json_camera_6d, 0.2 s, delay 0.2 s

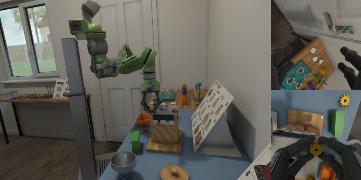R 81 93 819, 9 97 21, -99 7 11, 9, tips 19 -12 147, 18 13 146, -18 12 147, -18 -13 147. L 23 -277 1895, 50 67 55, 56 -73 39, 98, tips 19 57 147, 18 -57 147, -18 -57 147, -18 57 147. Base. Camera 466, -8 -97 -21
{"right": {"position": [0.081, 0.093, 0.819], "rotation": [-0.097, 0.221, -0.971, -0.991, 0.067, 0.114], "gripper": 0.009, "thumb": [0.019, -0.012, 0.147], "index": [0.018, 0.013, 0.146], "middle": [-0.018, 0.012, 0.147], "ring": [-0.018, -0.013, 0.147]}, "left": {"position": [0.023, -0.277, 1.895], "rotation": [-0.662, -0.110, 0.741, 0.558, -0.733, 0.390], "gripper": 0.098, "thumb": [0.019, 0.057, 0.147], "index": [0.018, -0.057, 0.147], "middle": [-0.018, -0.057, 0.147], "ring": [-0.018, 0.057, 0.147]}, "base": [0.000, 0.000, 0.000]}

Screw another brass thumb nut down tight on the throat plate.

{"right": {"position": [0.081, 0.093, 0.820], "rotation": [0.439, 0.151, -0.886, -0.893, 0.177, -0.413], "gripper": 0.000, "thumb": [0.019, -0.005, 0.147], "index": [0.018, 0.005, 0.146], "middle": [-0.018, 0.005, 0.147], "ring": [-0.018, -0.005, 0.147]}, "left": {"position": [0.023, -0.277, 1.895], "rotation": [-0.662, -0.110, 0.741, 0.557, -0.733, 0.389], "gripper": 0.098, "thumb": [0.019, 0.057, 0.147], "index": [0.018, -0.057, 0.147], "middle": [-0.018, -0.057, 0.147], "ring": [-0.018, 0.057, 0.147]}, "base": [0.000, 0.000, 0.000]}
